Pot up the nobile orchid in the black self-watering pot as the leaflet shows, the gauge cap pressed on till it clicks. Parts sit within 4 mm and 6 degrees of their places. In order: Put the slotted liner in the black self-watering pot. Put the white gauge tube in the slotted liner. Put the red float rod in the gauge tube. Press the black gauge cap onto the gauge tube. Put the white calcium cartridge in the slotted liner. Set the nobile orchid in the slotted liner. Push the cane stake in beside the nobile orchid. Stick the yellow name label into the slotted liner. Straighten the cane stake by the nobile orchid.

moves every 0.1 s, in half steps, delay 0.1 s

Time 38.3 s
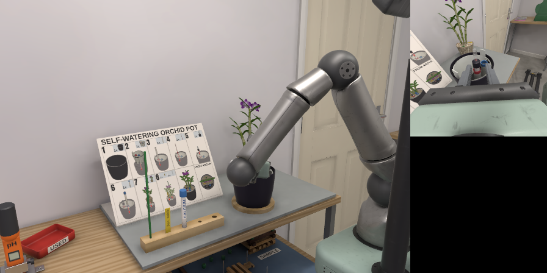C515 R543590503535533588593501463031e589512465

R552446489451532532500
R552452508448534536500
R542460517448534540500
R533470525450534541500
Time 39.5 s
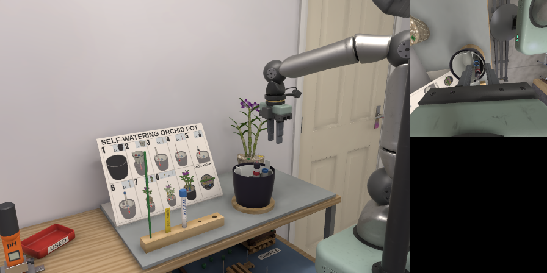C515 R557577520501600501548500412031e631502471

hold
hold
hold
hold
B500505500
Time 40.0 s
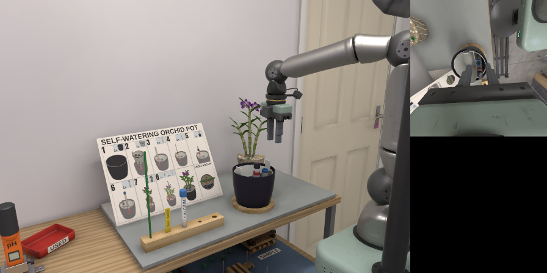C515 R557577521500600500547500412031e631502471

B500515500
B500526500
B500536500
B500544500
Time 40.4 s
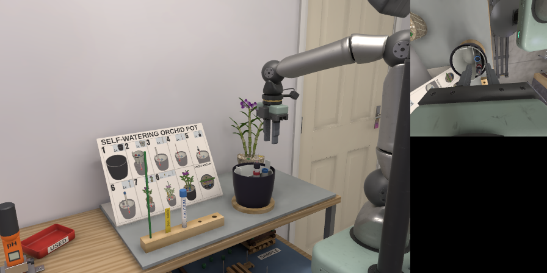C515 R550577516499600500547500412031e622502465

B500552500
B500558500
B501562500
B501564500
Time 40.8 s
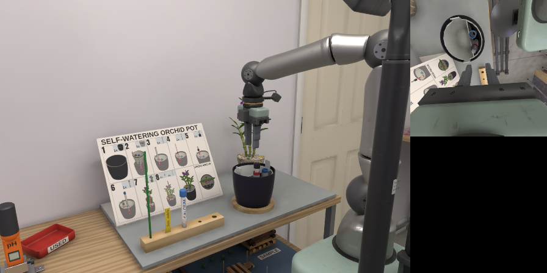C515 R530577503500600500547500412031e601502452

B500565499
B500564499
B500562500
B500557500
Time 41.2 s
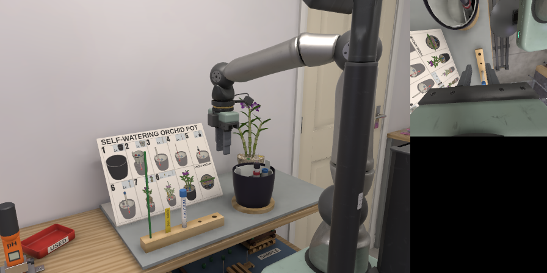C515 R506577488500600500547500412031e577502436

B500551500
B500544500
B500536500
B500527500
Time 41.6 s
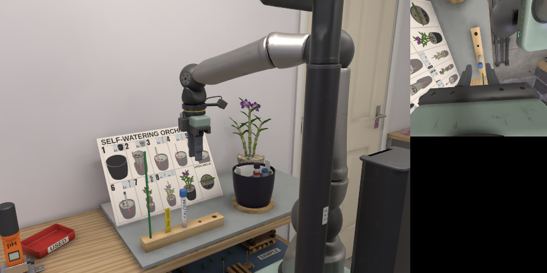C515 R487577476500600500547500412031e560502425

B500517500
hold
hold
hold
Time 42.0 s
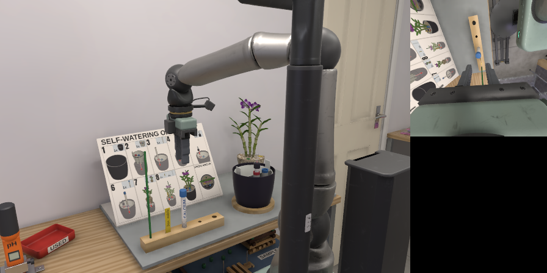C515 R482577472500600500547500412031e556502422

hold
hold
hold
R497520499
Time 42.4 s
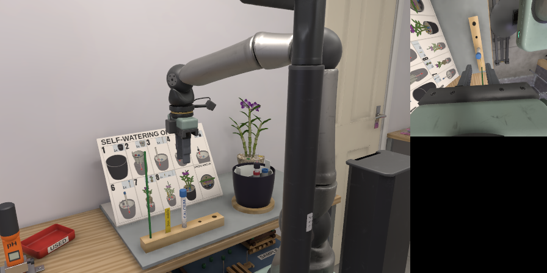C515 R483577473500600500547500412031e556502423

R497542499
R496556500
R497562497
R497550499
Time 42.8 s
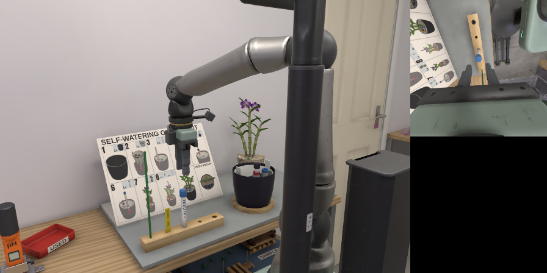C515 R482588472500600500547500412031e553502424

R500530500
R500514500
hold
hold
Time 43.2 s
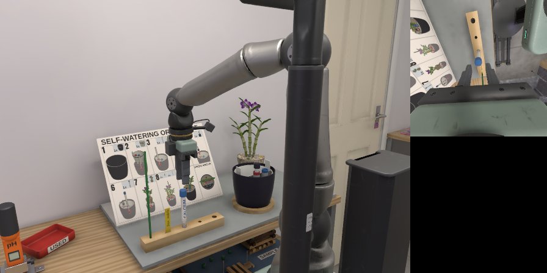C515 R482593472500600500547500412031e552502424

R500500500
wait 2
R500514500
R500530500
R500538500
R498540501
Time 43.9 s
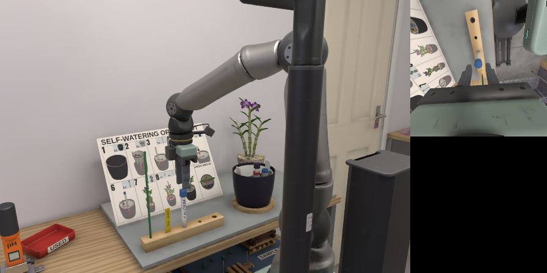C515 R482598472500600500547500412031e550502425

R500534500
R500520500
R500508500
hold
